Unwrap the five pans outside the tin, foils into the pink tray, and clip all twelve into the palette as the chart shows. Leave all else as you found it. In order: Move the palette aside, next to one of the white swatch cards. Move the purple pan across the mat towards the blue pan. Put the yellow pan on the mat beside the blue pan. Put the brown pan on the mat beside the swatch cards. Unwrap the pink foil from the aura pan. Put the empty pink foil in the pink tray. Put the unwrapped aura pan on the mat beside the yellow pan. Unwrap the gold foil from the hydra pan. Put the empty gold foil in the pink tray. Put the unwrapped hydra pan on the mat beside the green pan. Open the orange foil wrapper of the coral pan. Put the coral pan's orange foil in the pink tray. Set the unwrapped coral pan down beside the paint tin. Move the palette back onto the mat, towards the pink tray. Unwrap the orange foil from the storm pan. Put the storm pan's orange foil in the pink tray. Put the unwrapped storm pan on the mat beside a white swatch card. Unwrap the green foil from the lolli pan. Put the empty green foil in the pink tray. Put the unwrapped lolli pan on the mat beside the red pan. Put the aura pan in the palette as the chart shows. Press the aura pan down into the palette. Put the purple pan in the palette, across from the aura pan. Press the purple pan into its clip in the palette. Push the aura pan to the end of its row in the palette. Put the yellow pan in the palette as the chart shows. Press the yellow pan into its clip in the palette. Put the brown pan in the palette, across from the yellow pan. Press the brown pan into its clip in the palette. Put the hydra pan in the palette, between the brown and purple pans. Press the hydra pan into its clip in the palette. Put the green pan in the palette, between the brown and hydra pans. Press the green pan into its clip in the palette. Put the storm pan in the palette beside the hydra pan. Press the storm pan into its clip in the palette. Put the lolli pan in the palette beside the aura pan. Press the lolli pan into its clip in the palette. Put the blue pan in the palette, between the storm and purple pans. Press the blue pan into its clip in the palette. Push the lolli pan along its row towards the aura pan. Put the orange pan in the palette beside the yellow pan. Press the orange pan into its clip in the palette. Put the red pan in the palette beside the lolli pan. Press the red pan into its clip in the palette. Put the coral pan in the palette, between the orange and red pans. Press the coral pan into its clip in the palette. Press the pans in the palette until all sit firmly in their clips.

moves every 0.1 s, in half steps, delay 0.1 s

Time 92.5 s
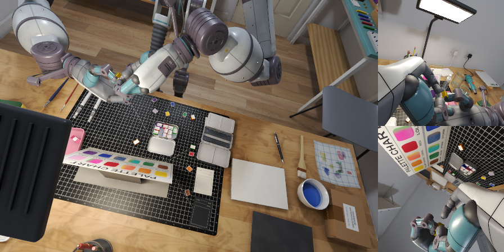C561 R474601335574436478561577480009t524538633i526579635m509554593e364623455 L471600335425564517522500598002t524458632i527427635m509444578e605630393

R510510497 Lt502492498i502510495
R511514496
R511514496
R511516496
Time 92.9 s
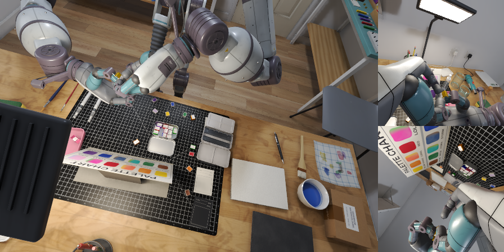C561 R476604334574436478561577480009t524537633i526579635m509554593e366625454 L471600335425564517522500598002t525458633i527428635m509444578e605630393

R511514496t499501501
R511512496
hold
R498504501
